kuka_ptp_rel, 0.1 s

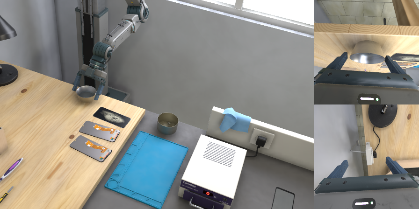R joints 48 0 68 0 -115 0, 724 -240 284, 0 0 -100, 0 100 0, 110. L joints -14 14 101 16 -45 -3, 491 313 31, 67 -6 -74, 8 100 -1, 110. Torso joints 919. Camera 1561 995 1060, -73 -23 -65, -37 92 9

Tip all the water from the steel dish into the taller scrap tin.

L: GRIP(77.6)
